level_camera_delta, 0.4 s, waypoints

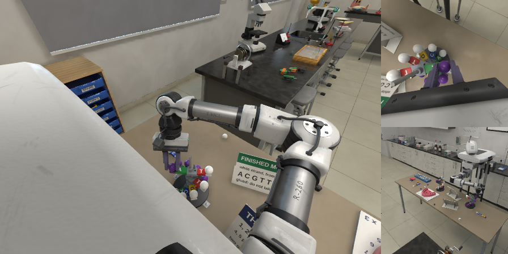R -64 499 334, -1 94 -35, -100 2 7, 27. Base. Head 44 43. Camera 659, 0 68 73, 100 0 0

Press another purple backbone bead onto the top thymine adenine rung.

R500496500500500500491 B500499500 E498500
